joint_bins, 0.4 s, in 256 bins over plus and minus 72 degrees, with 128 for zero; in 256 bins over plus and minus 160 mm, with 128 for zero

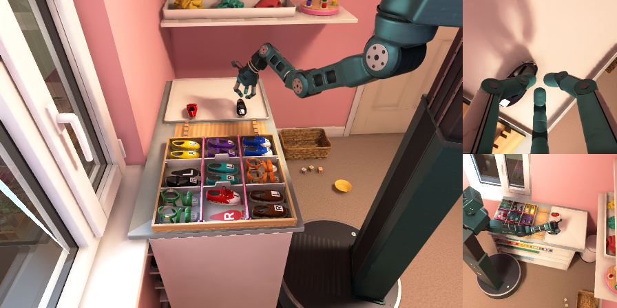R joints 49 48 53 37 -76 93, 532 -442 78, 17 -29 -94, -87 -49 -1, 14, tips 0 -15 152, 13 8 152, -13 8 153. Torso joints 569. Base. Camera 280 766 758, 19 -74 -65, -97 -25 -1

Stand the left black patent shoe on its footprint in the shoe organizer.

128 128 120 129 135 123 24 128 128 128 128 128 128 128 128 128 128 128 128 128
